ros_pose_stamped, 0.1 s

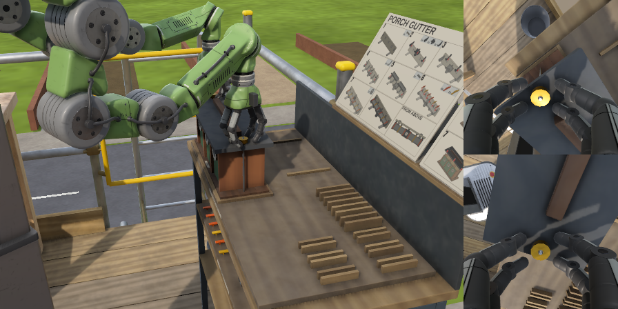R 487 -200 193, 0 0 -100, 98 -18 0, 35, tips 18 -25 147, 18 25 147, -18 24 147, -18 -25 147. L 695 135 193, 0 1 -100, 32 -95 -1, 34, tips 19 25 147, 18 -25 147, -18 -25 147, -18 24 146. Base. Camera -339 -980 685, 64 64 -43, 70 -72 -2
right_pose: {position: {x: 0.4869, y: -0.2001, z: 0.1927}, orientation: {x: -0.768, y: -0.640, z: 0.000, w: 0.002}}
right_gripper: {position: 0.0346}
right_thumb: {thumb_x: 0.0184, thumb_y: -0.0255, thumb_z: 0.1466}
right_index: {index_x: 0.0184, index_y: 0.0252, index_z: 0.1468}
right_middle: {middle_x: -0.0184, middle_y: 0.0245, middle_z: 0.1467}
right_ring: {ring_x: -0.0184, ring_y: -0.0254, ring_z: 0.1468}
left_pose: {position: {x: 0.6954, y: 0.1349, z: 0.1932}, orientation: {x: -0.987, y: -0.162, z: -0.002, w: 0.003}}
left_gripper: {position: 0.0344}
left_thumb: {thumb_x: 0.0185, thumb_y: 0.0252, thumb_z: 0.1467}
left_index: {index_x: 0.0184, index_y: -0.0252, index_z: 0.1466}
left_middle: {middle_x: -0.0184, middle_y: -0.0254, middle_z: 0.1467}
left_ring: {ring_x: -0.0184, ring_y: 0.0244, ring_z: 0.1462}
base: {forward: 0.0000, left: 0.0000, turn_left: 0.000}

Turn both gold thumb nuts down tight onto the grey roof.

right_pose: {position: {x: 0.4871, y: -0.1997, z: 0.1930}, orientation: {x: -0.625, y: -0.781, z: 0.000, w: 0.002}}
right_gripper: {position: 0.0353}
right_thumb: {thumb_x: 0.0182, thumb_y: -0.0254, thumb_z: 0.1465}
right_index: {index_x: 0.0184, index_y: 0.0266, index_z: 0.1470}
right_middle: {middle_x: -0.0184, middle_y: 0.0255, middle_z: 0.1469}
right_ring: {ring_x: -0.0184, ring_y: -0.0259, ring_z: 0.1466}
left_pose: {position: {x: 0.6954, y: 0.1348, z: 0.1934}, orientation: {x: -0.913, y: -0.408, z: -0.001, w: 0.004}}
left_gripper: {position: 0.0349}
left_thumb: {thumb_x: 0.0188, thumb_y: 0.0258, thumb_z: 0.1469}
left_index: {index_x: 0.0184, index_y: -0.0258, index_z: 0.1467}
left_middle: {middle_x: -0.0184, middle_y: -0.0253, middle_z: 0.1467}
left_ring: {ring_x: -0.0184, ring_y: 0.0254, ring_z: 0.1463}
base: {forward: -0.0001, left: 0.0001, turn_left: 0.000}
